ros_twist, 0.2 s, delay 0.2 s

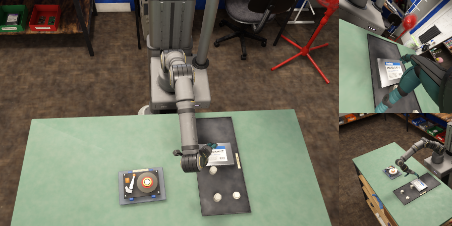R 481 102 83, -3 1 -100, -69 73 3, 81, tips 13 -28 92, 18 107 92, 3 107 94. Base. Camera 899 -90 1190, -50 5 -87, 5 100 3

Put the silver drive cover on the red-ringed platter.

twist: {linear: {x: -0.030, y: 0.086, z: -0.005}, angular: {x: -0.01, y: 0.02, z: 0.72}}
gripper: {position: 0.081}
thumb: {thumb_x: 0.000, thumb_y: 0.000, thumb_z: 0.000}
index: {index_x: 0.000, index_y: 0.000, index_z: 0.000}
middle: {middle_x: 0.000, middle_y: 0.000, middle_z: 0.000}
cmd_vel: {linear: {x: 0.000, y: 0.000}, angular: {z: 0.00}}
